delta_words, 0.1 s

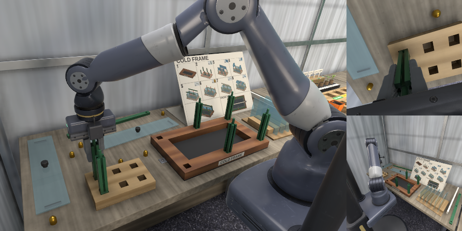R -188 399 514, 0 100 0, 86 0 51, 20. Base. Camera 504, 3 46 89, 100 -6 0

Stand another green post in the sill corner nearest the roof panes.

R up 8 close 19 B500500500
